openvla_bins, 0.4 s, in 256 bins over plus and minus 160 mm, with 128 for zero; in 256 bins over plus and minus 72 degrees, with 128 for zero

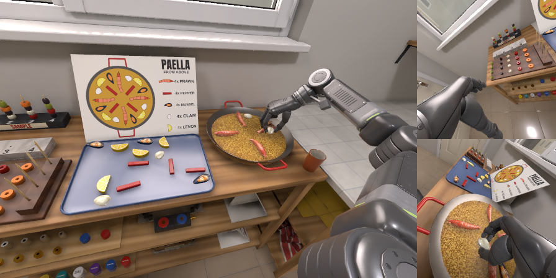R 243 -40 688, -11 75 65, -99 -16 1, 20, tips 15 29 124, 24 65 126, 6 65 125, -10 43 56, -22 42 51. L -565 168 84, -10 75 65, 62 56 -55, 96, tips 15 12 123, 21 -106 124, 4 -106 125, -13 -107 122, -28 -104 102. Base. Head -39 34. Camera 478, 10 -76 -65

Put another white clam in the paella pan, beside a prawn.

161 128 146 128 128 128 14 128 128 128 128 128 128 128 128 128 128 128 128 128 128 128 128 128 128 128 128 128 255 128 128 128 128 128 128 128 128 128 128 128 128 128 128 128 128 128 128 128 128
